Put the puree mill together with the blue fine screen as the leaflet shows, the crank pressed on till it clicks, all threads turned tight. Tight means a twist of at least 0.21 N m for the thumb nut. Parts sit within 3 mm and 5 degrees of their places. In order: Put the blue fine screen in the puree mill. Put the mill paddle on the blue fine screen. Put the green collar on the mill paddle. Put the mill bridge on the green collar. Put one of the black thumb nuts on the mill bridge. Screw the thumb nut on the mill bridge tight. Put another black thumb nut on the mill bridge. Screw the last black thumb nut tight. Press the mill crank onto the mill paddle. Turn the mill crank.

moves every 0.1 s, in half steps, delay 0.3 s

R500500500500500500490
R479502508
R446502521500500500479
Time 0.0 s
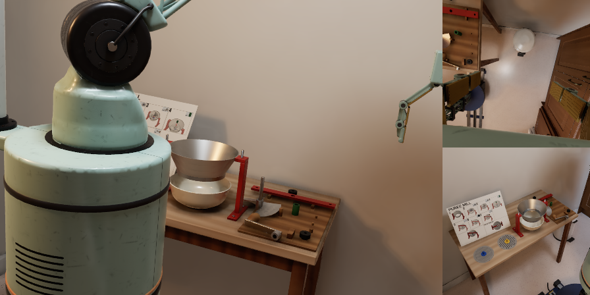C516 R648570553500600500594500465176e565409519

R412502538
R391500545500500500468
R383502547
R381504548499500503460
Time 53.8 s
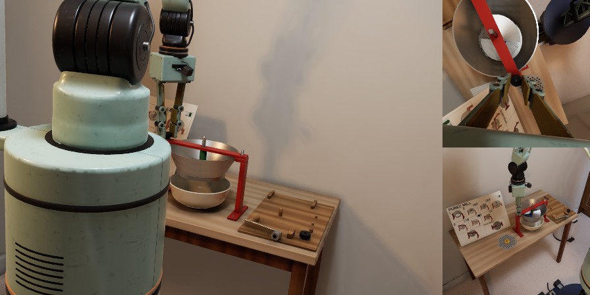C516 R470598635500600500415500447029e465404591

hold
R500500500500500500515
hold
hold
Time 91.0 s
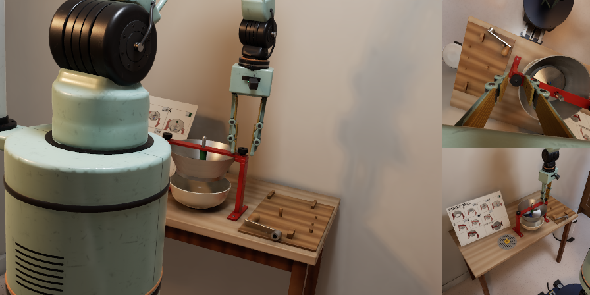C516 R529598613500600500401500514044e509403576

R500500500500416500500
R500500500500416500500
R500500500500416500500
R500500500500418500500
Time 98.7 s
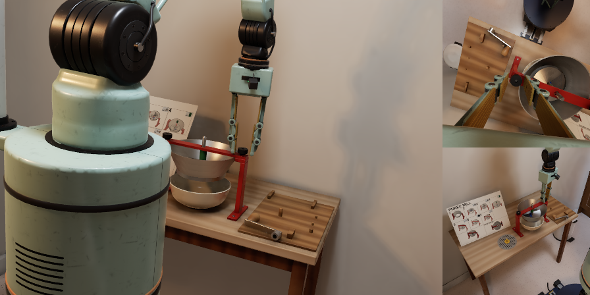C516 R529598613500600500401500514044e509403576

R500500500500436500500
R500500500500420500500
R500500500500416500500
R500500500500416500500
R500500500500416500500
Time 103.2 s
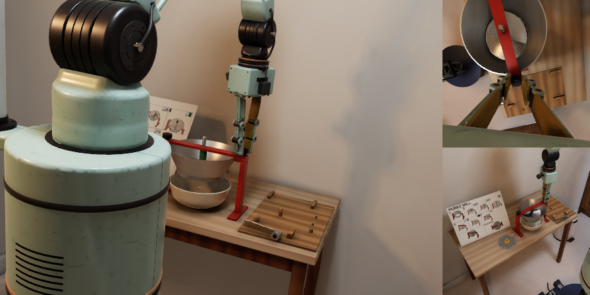C516 R529598613500600500574500567028e509403576

R500500500500582500500
R502500499500584500500
R502500499500584500500
R500500500500584500500
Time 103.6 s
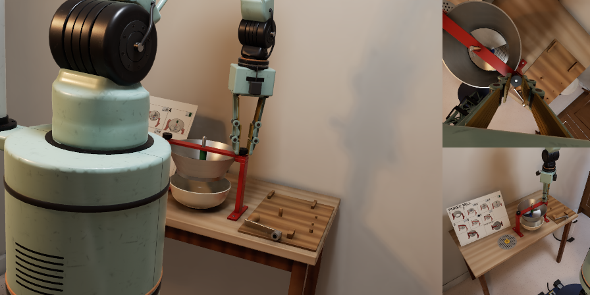C516 R529598613500600500599500512028e509403576

R500500500500584500500
R500500500500584500500
R500500500500582500500
R500500500500582500500
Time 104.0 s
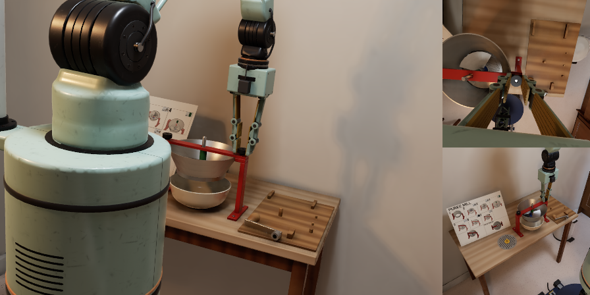C516 R529598613500600500588500452028e509403576

R500500500500584500500
R500500500500584500500
R500500500500584500500
R500500500500584500500
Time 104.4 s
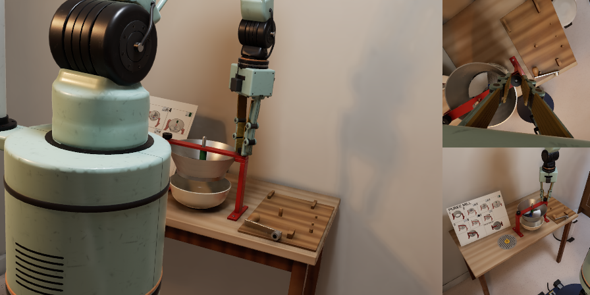C516 R529598613500600500544500410028e509403576

R500500500500584500500
R500500500500584500500
R500500500500584500500
R500500500500584500500
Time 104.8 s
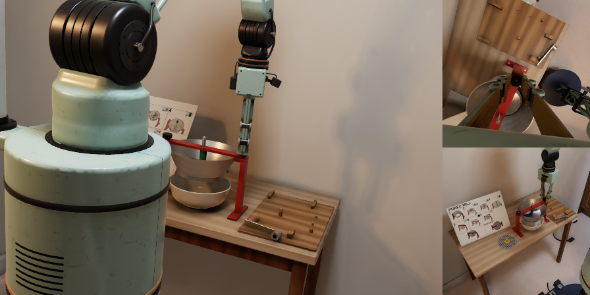C516 R529598613500600500483500401028e509403576

R500500500500582500500
R500500500500584500500
R500500500500584500500
R500500500502582499500
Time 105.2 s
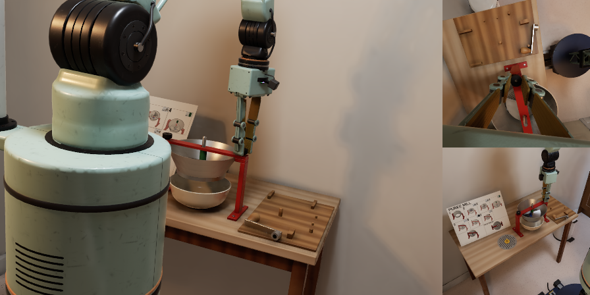C516 R529598613500600499429500429028e509404576

R500500500500574500500
R500500500500564500500
R500500500500540500500
hold
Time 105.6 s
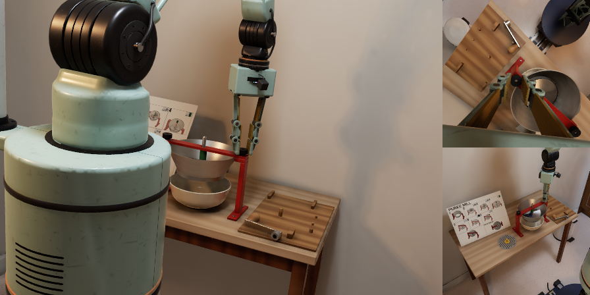C516 R529598613500600500401500483028e509404576

hold
R500500500500500500515
hold
hold
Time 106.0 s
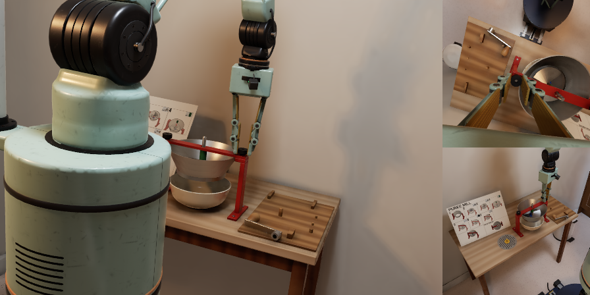C516 R529598613500600500401500514028e509404576

hold
R500500500500496500500
R500500500500468500500
R500500500500436500500
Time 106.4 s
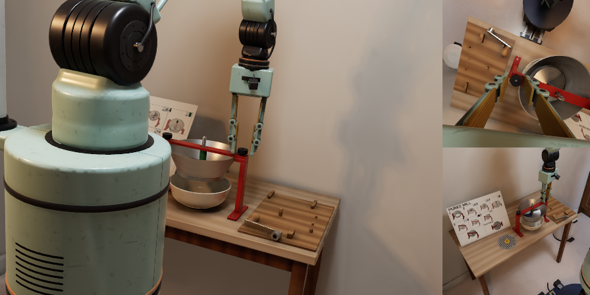C516 R529598613500600500401500514044e509404576

R500500500500420500500
R500500500500416500500
R500500500500416500500
R500500500500416500500
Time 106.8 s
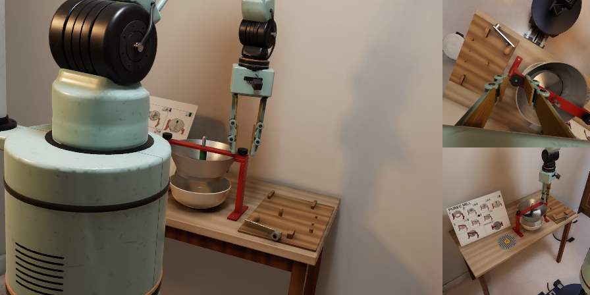C516 R529598613500600500400500491044e509404576

R500500500500416500500
R500500500500416500500
R500500500500416500500
R500500500500418500500
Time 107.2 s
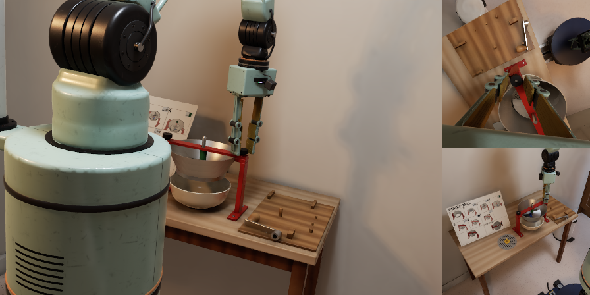C516 R529598613500600500424500435044e509404576

R500500500500418500500
R500500500500416500500
R500500500500416500500
R500500500500416500500
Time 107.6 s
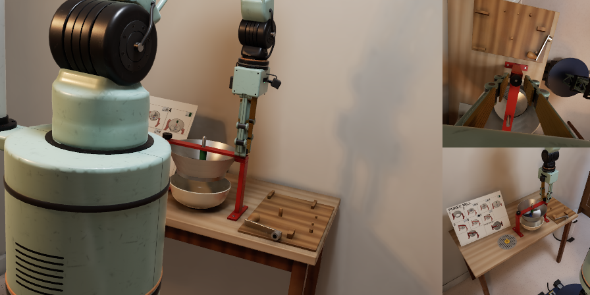C516 R529598613500600500476500403044e509404576

R500500500500416500500
R500500500500416500500
R500500500500418500500
R500500500500418500500
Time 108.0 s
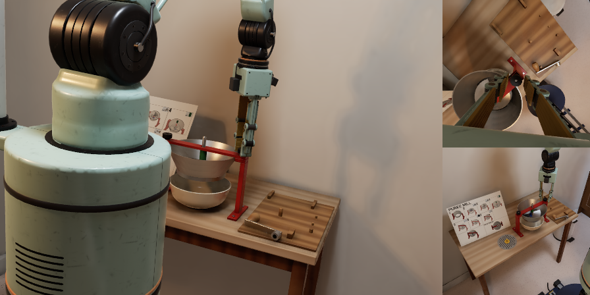C516 R529598613500600500537500407044e509403576

R502500499500416500500
R503500501500416500500
R501500502500416500500
R498500501500418500500
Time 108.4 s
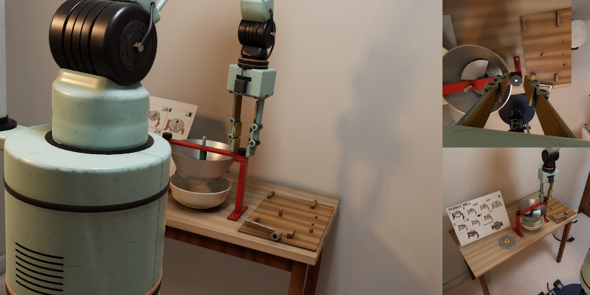C516 R529598613500600500584500445044e509403576

R499500498500418500500
R500500500500416500500
R500500500500416500500
R500500500500416500500
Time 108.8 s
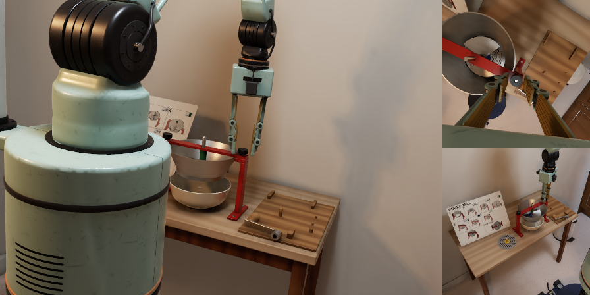C516 R529598613500600500600500504044e509403576

R500500500500416500500
R500500500500416500500
R500500500500418500500
R500500500500426500500
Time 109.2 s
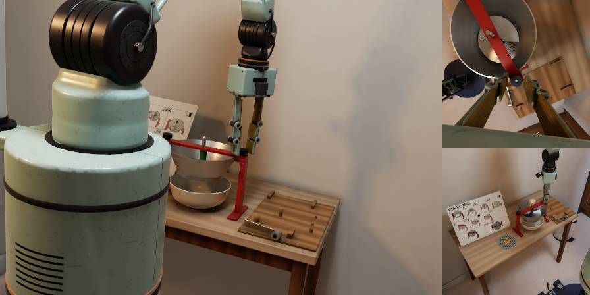C516 R529598613500600500579500562044e509403576

R500500500500438500460
R500500500500462500460
R500500500500486500460
R500500500500498500460
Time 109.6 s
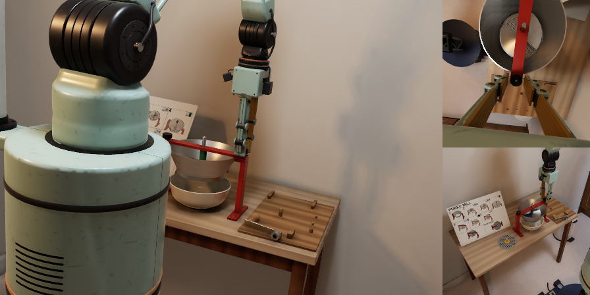C516 R529598613500600500531500595044e509403576

R500500500500500500470
hold
R500500500500506500500
R500500500500532500500
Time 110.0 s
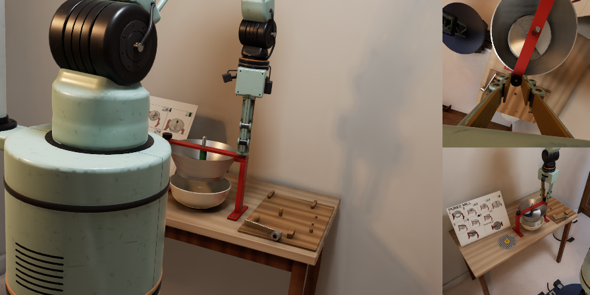C516 R529598613500600500513500599029e509404576

R500500500500562500500
R500500500500578500500
R500500500500582500500
R500500500500582500500
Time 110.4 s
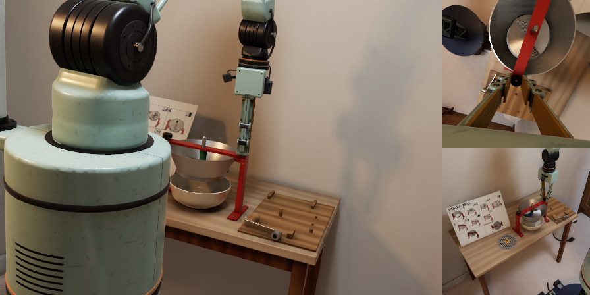C516 R529598613500600500523500597028e509404576

R500500500500582500500
R500500500500582500500
R500500500500582500500
R500500500500582500500
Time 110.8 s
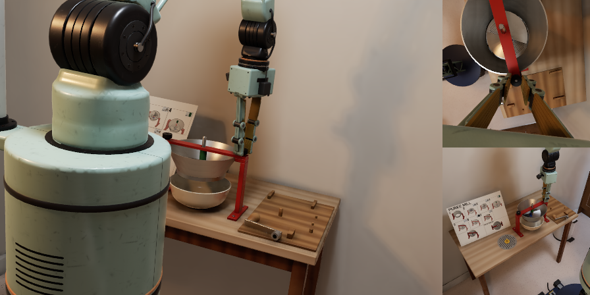C516 R529598613500600500573500568028e509403576

R500500500500582500500
R500500500500582500500
R500500500500582500500
R500500500500582500500
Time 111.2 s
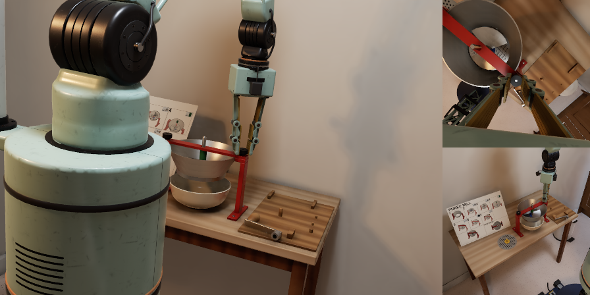C516 R529598613500600500599500515028e509403576

R500500500500584500500
R500500500500582500500
R500500500500582500500
R500500500500582500500
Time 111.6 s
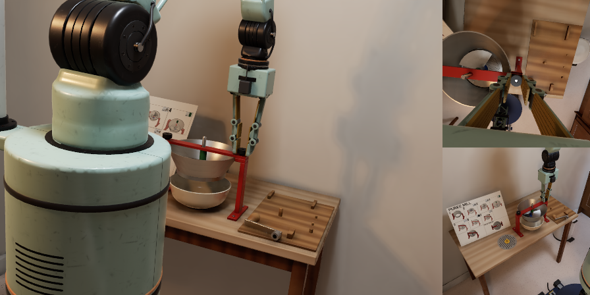C516 R529598613500600500590500455028e509403576

R500500500500582500500
R500500500500582500500
R502500499500582500500
R502500499500582500500
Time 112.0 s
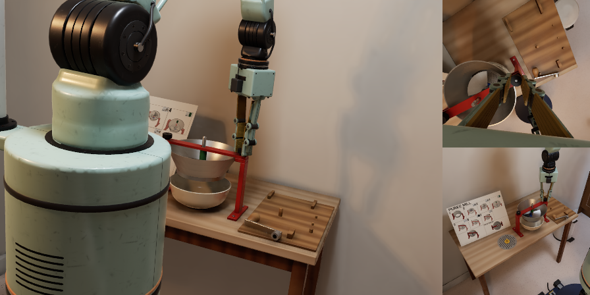C516 R529598613500600500548500412028e509404576

R500500500500582500500
R500500500500582500500
R500500500500582500500
R502500499500582500500
